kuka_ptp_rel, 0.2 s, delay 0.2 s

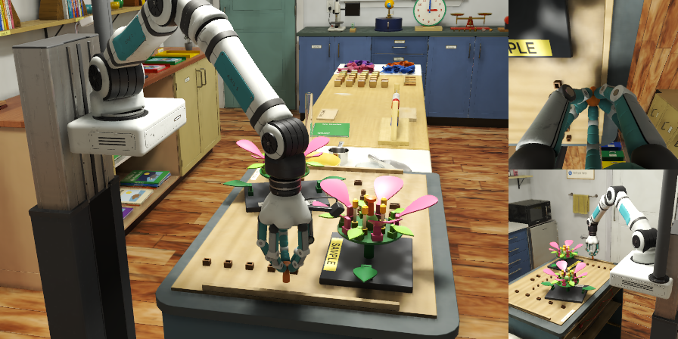R joints 36 51 80 0 49 108, 573 -372 77, 0 0 -100, -81 -59 0, 18, tips 0 -16 147, 16 -5 147, 10 14 147, -10 14 147, -16 -5 146. Torso joints 786. Base. Camera 770 -1396 634, -23 92 -33, 97 23 -3

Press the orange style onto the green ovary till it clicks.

PTP_REL {A1 -2.57, A2 -6.98, A3 7.56, A4 -0.01, A5 -0.56, A6 2.58}
GRIP(2.8)
